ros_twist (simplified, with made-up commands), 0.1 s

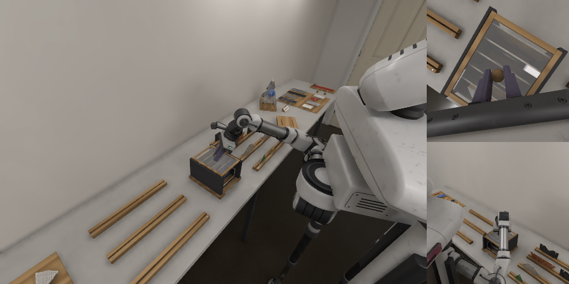R 598 -249 145, 41 16 -90, 33 -94 -1, 21. Base. Camera 444 440 753, 19 -78 -60, -96 -26 3

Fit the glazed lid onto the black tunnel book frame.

twist: {linear: {x: 0.003, y: 0.011, z: -0.012}, angular: {x: -0.13, y: 0.01, z: 0.00}}
gripper: {position: 0.000}
cmd_vel: {linear: {x: 0.000, y: 0.000}, angular: {z: 0.00}}
